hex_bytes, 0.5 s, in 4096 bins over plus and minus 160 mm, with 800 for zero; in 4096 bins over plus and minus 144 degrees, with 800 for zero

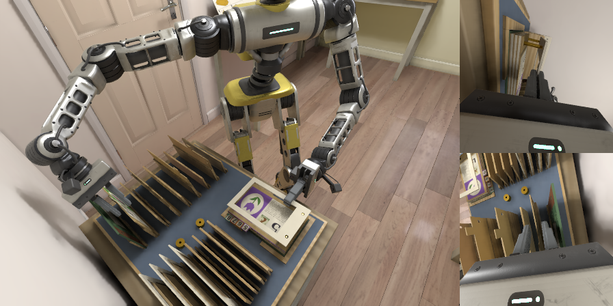R -316 509 330, 48 86 -16, -64 22 -74, 24. L 122 577 372, -65 -1 -76, 0 -100 1, 2. Base. Camera 642, -5 71 70, 100 7 0

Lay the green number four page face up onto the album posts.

7F97FE8887FA8027FCC947FC7D07FF8027FF7FEFFF800800800
